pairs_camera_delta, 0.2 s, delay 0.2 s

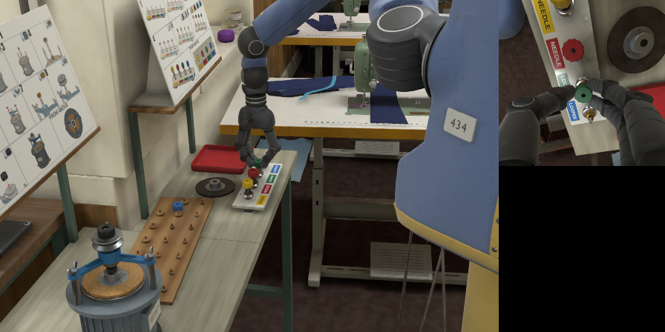R 27 -18 1984, 4 90 44, -87 -18 45, 17, tips 0 -21 176, 15 17 177, -15 21 178. Base. Camera 936, -4 -90 -44

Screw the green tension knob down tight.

position x=+1 y=-1 z=+2 rotation rx=+0.1 ry=+0.5 rz=+0.1 grip=+9 thumb thumb_x=+0 thumb_y=-5 thumb_z=+0 index index_x=+0 index_y=+5 index_z=+0 middle middle_x=+0 middle_y=+5 middle_z=+0 | base forward=+0 left=+0 turn_left=+0.0
